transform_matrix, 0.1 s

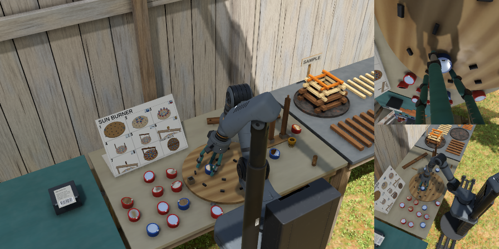R 544 -23 44, 14 31 -94, -40 -85 -35, 75. Base. Camera -670 672 1409, 71 -35 -62, -47 -88 -4
matrix: 0.904 -0.402 0.144 0.544 -0.426 -0.848 0.314 -0.023 -0.004 -0.345 -0.939 0.044; gripper: 0.075
base: 0.000 0.000 0.000

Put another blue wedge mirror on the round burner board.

matrix: 0.904 -0.402 0.144 0.544 -0.427 -0.848 0.313 -0.022 -0.004 -0.345 -0.939 0.049
